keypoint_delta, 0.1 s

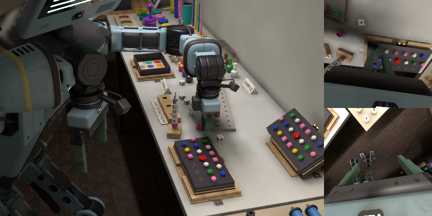R -153 567 805, 0 100 0, -23 0 -97, 110. L 133 734 1152, 0 100 0, 14 0 -99, 22. Base. Camera 827, 0 50 87, 100 0 0

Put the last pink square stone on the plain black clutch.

R500500500 L523500549499500501502500501 B500500500
